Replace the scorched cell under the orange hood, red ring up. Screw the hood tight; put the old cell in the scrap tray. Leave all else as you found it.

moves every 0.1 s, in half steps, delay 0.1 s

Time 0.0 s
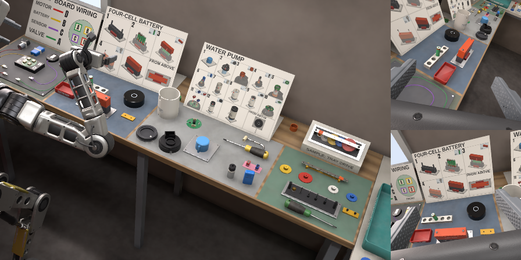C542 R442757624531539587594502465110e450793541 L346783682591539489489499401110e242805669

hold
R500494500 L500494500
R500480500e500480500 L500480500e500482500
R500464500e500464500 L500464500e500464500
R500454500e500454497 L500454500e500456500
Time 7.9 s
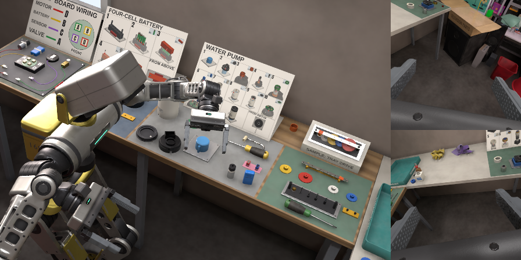C542 R485743419588539474471502404110e402779405 L536770518495539408400499505110e517791621

R501502498
hold
hold
hold
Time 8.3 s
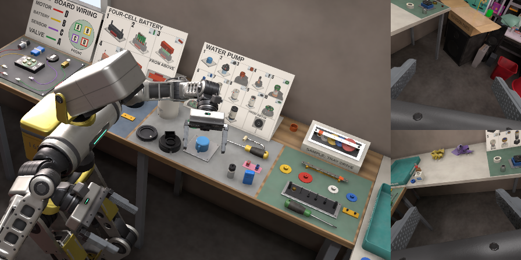C542 R484744419588539474471502404110e402779405 L536770518495539408400499505110e517791621

L523518532509490505500
L544534566518480510500
L552540578521476510500
L551540577521476510500
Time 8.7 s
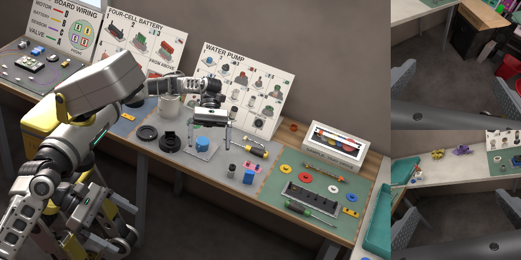C542 R484744419588539474471502404110e402779405 L542774527501546411400494495110e513789627

L551540577522474511500
L552540578522474511500
L552540578522476511500
L551540577521476510500
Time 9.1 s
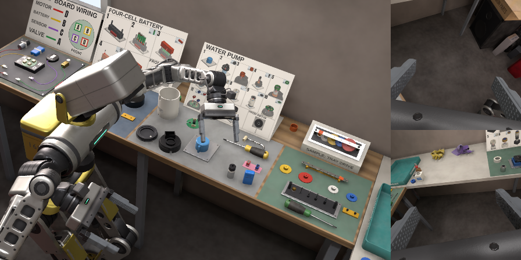C542 R484744419589539474471502404110e402779405 L553783544513561421404488475110e505781637

L549540578521476510500
L551538579522476511500
L551538579522476511500
L549538578524474509500
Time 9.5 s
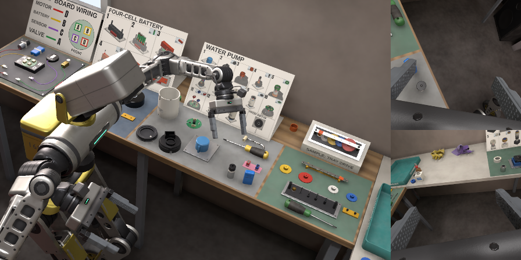C542 R484744419589539474471502404110e402779405 L564792561520573435411486456110e501775641

L548540580524474509500
L548540580522476511500
L550540584522474511500
L551542585524474509500
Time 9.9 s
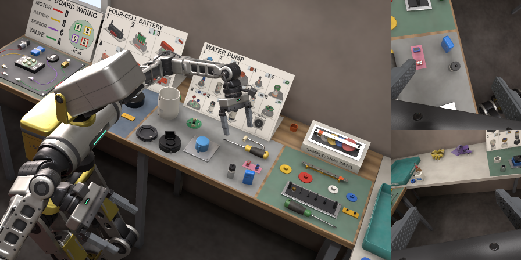C542 R484744419588539474471502404110e402779405 L575800579525585453422488438110e502775640

L550546584524472509500
L547552578522472508478
L538554566520474507500
L530556554520476504460
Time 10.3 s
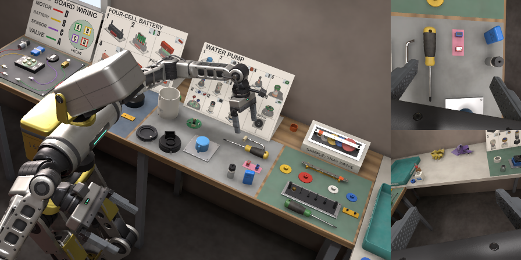C542 R484744419588539474471502404110e402779405 L585811597526593473438494422090e505778637

L525566545518474500468
L520570538517476499500
L512546523511484499500
L505514507
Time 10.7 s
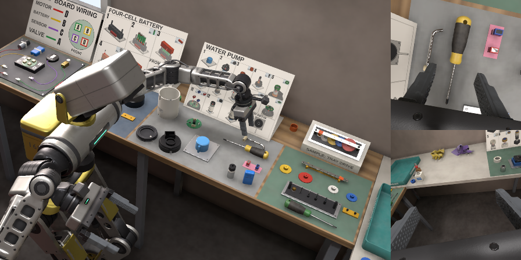C542 R484744419588539474471502404110e402779405 L590825607528596490452504412056e507781636

hold
L500500500
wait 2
R504502501502498501500
R510506503503494503500e510508498
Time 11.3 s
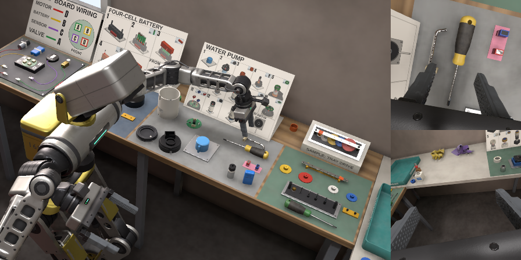C542 R484744419588539474471502404110e402779405 L590825607528595491454505412056e507782635

R518510507503490503500e523512498
R524512509504488501500e527514499
R528512513506484502500e530514499
R534512518505480504500e534516497
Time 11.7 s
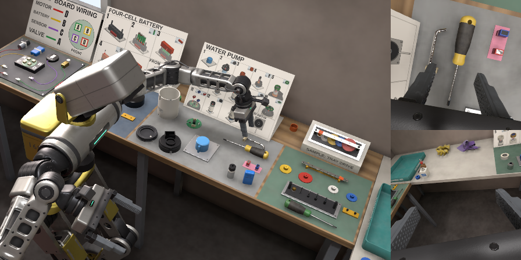C542 R488745420589541481477504403110e405781404 L590825607528595491454505412056e507782635

R542514525505478504500e544512498
R548514533503476505500e549510497
R552514544500470506500e555504499
R556512555500468506500e562504500
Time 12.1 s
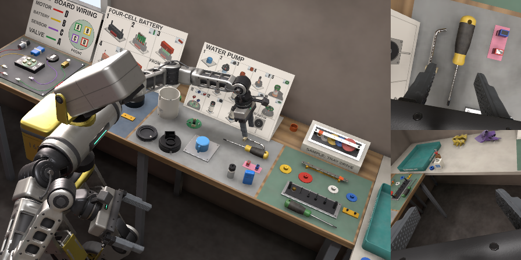C542 R497749425589545497493507400110e415784404 L590825607528595491454505412056e507782635

R559512563498466506500
R559510573492462506500
R557510582486460507500e573482506
R553510589484460507500e569470508
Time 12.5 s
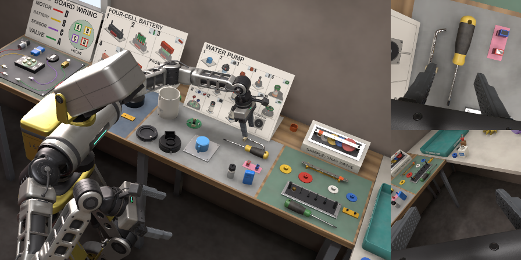C542 R509751439585549519520505402110e430784405 L590825607528595491454505412056e507782635

R549510594482462506500e572470514
R544510594479462506500e570462517
R538514592474462507500e567456520
R530516588471464507500e559448520
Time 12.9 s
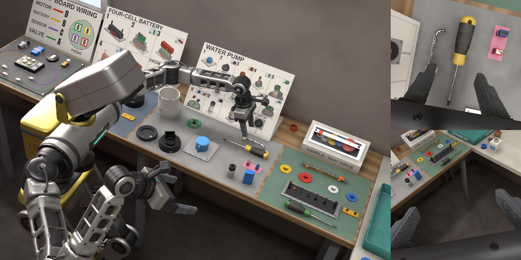C542 R520754460574558535548493412110e446776408 L590825607528595491454505412056e507782635

R527518583471468507500e554446522
R522520573472472505500e546446526
R517522564472476505500e539450525
R513520553472480502500e533452526
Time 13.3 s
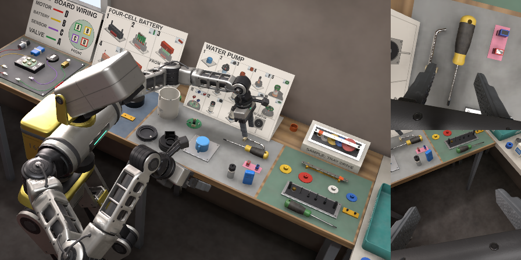C542 R526758478561570538568478430110e458765413 L590825607528595491453505412056e507782635

R511522540473482504500e528454526
R510518532476486503500e522462521
R508516525480488502500e516466519
R506512518485492503500e511472515
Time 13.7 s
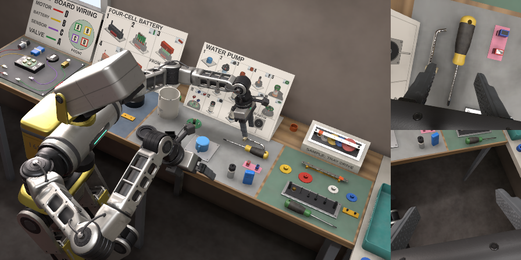C542 R529762488554578530578467446110e464755419 L590825607528595491453505412056e507782635

R504508511489494501500e507480511
R502506504494496500500e502486507
R500502500497498500500
R500500500
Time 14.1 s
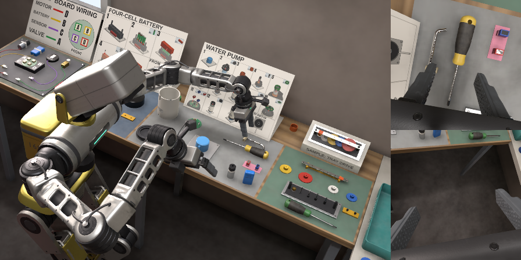C542 R530765490552582526580464453110e466750421 L590825607528595491453505412056e507782635

hold
hold
L506538492500500500492
L512576486500502500486
